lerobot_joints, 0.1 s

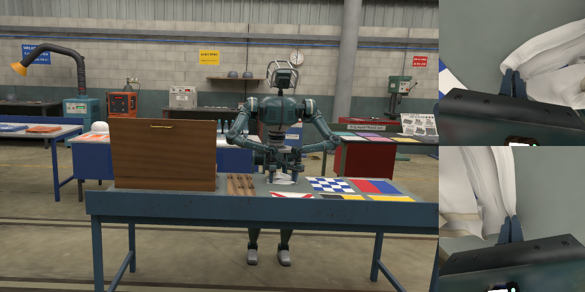R joints 50 28 -82 94 55 -81 -23, 399 -91 4, -1 0 -100, 100 0 -1, 2. L joints 47 26 -80 97 50 -84 27, 383 70 4, 1 -1 -100, -67 -74 0, 5. Torso joints 483. Base. Camera 2496 -443 663, -98 0 -20, -1 100 3
{"right_j1.pos": 50.3, "right_j2.pos": 27.6, "right_j3.pos": -82.4, "right_j4.pos": 93.9, "right_j5.pos": 54.7, "right_j6.pos": -81.3, "right_j7.pos": -23.2, "right_grip.pos": 2, "left_j1.pos": 46.7, "left_j2.pos": 25.6, "left_j3.pos": -80.0, "left_j4.pos": 96.6, "left_j5.pos": 50.3, "left_j6.pos": -83.8, "left_j7.pos": 27.1, "left_grip.pos": 4, "t1.pos": 483.0, "forward.pos": 0.0, "left.pos": 0.0, "turn_left.pos": 0.0}

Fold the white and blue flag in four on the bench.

{"right_j1.pos": 50.1, "right_j2.pos": 27.5, "right_j3.pos": -82.4, "right_j4.pos": 93.5, "right_j5.pos": 54.8, "right_j6.pos": -81.2, "right_j7.pos": -23.5, "right_grip.pos": 0, "left_j1.pos": 46.5, "left_j2.pos": 25.4, "left_j3.pos": -80.1, "left_j4.pos": 96.1, "left_j5.pos": 50.2, "left_j6.pos": -83.8, "left_j7.pos": 27.0, "left_grip.pos": 6, "t1.pos": 482.5, "forward.pos": 0.0, "left.pos": 0.2, "turn_left.pos": 0.0}
